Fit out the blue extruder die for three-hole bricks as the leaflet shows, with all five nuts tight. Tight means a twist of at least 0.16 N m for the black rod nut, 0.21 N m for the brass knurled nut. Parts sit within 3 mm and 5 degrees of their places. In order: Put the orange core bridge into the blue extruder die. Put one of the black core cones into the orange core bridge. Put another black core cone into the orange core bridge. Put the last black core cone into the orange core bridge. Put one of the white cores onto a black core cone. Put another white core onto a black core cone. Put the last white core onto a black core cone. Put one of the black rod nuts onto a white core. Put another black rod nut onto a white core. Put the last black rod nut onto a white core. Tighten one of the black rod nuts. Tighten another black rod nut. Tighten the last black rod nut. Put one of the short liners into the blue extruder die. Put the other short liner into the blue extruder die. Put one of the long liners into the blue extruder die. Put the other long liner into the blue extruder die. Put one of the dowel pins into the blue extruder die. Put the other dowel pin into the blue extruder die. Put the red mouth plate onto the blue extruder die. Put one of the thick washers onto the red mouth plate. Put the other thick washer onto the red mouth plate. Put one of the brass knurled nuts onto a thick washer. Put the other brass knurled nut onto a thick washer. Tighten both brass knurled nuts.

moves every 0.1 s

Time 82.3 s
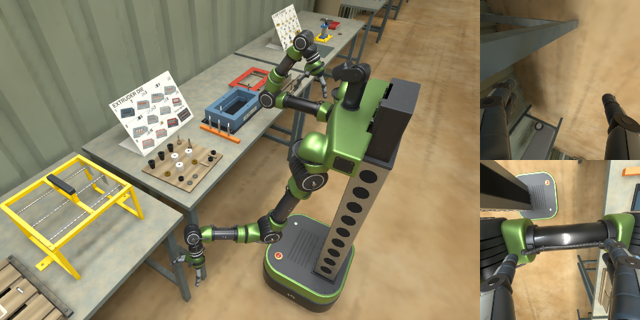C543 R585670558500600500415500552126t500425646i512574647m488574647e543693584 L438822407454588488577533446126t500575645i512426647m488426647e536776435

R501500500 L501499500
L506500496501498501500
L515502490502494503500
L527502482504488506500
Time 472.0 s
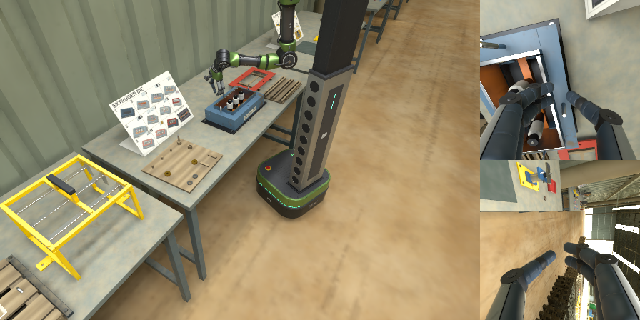C543 R702649797548534580518406529012t500485646i512514647m488514646e642660695 L467711626500600500432500574018t500518645i512483646m488483647e563660629

L467498441500477500500
L467499441499477500500
L467499441499477500500
L467500442499478500500
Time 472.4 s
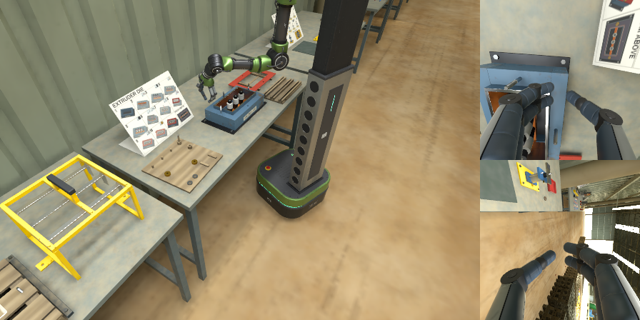C543 R702648797548534580518406529012t500485646i512514647m488514646e642660695 L455711607500600501415500553018t500518645i512483646m488483647e551660626

L466501442499478500500
L467502442499478500500
L467503442499477501500
L467503442499477501500
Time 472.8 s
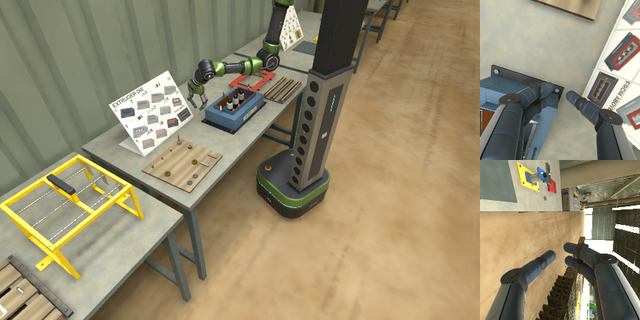C543 R702648797548534581518406529012t500485646i512514647m488514646e642660695 L443712587501600501404500529018t500518645i512483646m488483647e538659620

L467504442499477501500
L467505442499478500500
L468506442499478500500
L467507443499478500500
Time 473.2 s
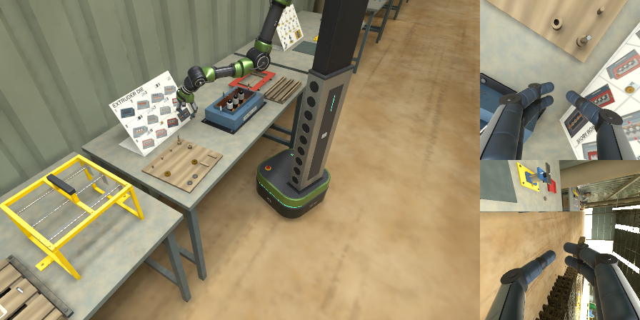C543 R702648797548534581518406529012t500485646i512514647m488514646e642660695 L432714568501600500400501503018t500518645i512483646m488483647e524654610

L469508446499478501500
L472508451499480501500
L478511461499484501500
L486515475499488501500
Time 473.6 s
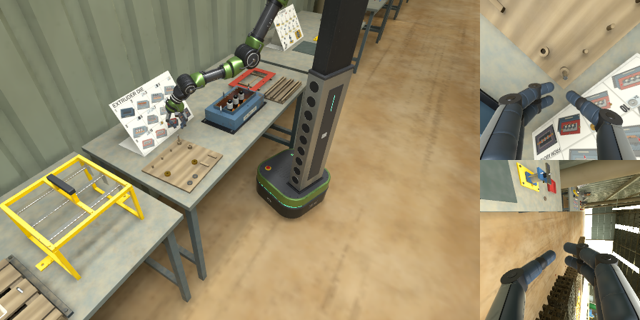C543 R702648796548534581518406529012t500485646i512514647m488514646e642660695 L421717551501600501402501480018t500518645i512483646m488483647e510645600

L494515488499492501500
hold
hold
hold
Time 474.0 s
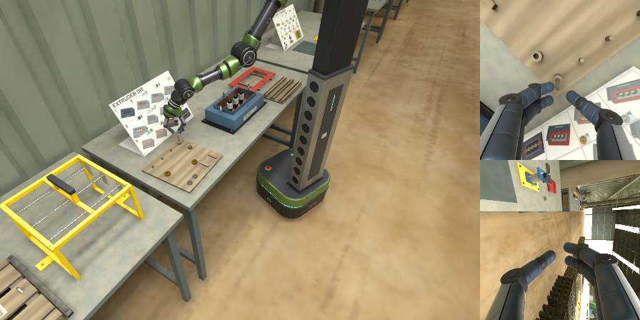C543 R702648796548534581518406529012t500485646i512514647m488514646e642660695 L420721548500600500404500473018t500518645i512483646m488483647e507642598

L501499500500500500500
hold
hold
L501508501t500502500i500498500m500498500
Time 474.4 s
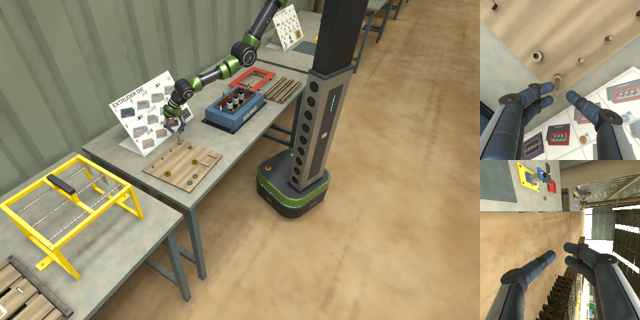C543 R702648796548534581518406529012t500485646i512514647m488514646e642660695 L419721548500600500404500473018t500518645i512483646m488483647e507642597

L501516502
L502520502
L501519501
L501512500
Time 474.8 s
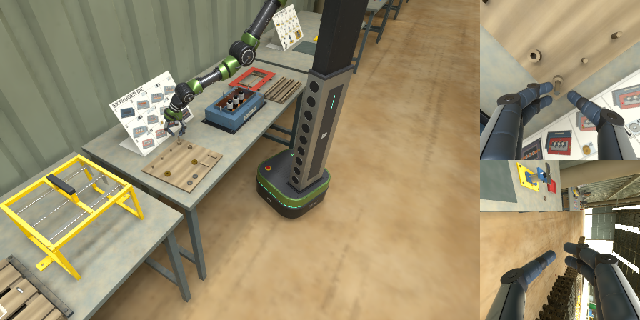C543 R702648796548534580518406529012t500485646i512514647m488514646e642660695 L420727548500600500404500473022t500520645i512481647m488481647e505640596

hold
hold
hold
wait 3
L502499501
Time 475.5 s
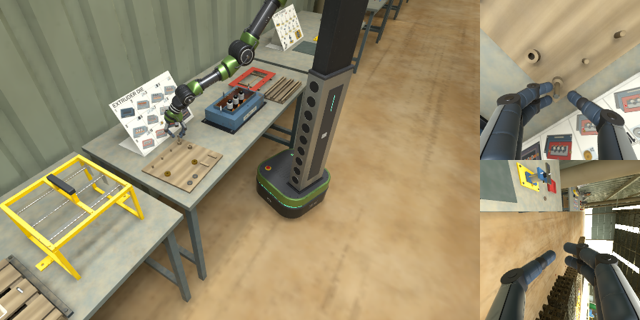C543 R702648796548534580518406529012t500485646i512514647m488514646e642660695 L420729548500600500404500473022t500520645i512481647m488481647e504640596

hold
hold
hold
Lt500496500i500504500m500504500
Lt500495500i500505500m500505500
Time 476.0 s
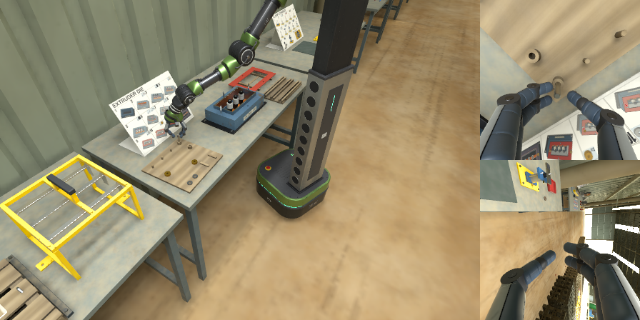C543 R702648796548534580518406529012t500485646i512514647m488514646e642660695 L420729549500600500404500473021t500519645i512481647m488482647e504640596

Li500505500m500505500
Lt500495500i500505500m500505500
Lt500495500i500505500m500505500
Lt500495500i500505500m500505500
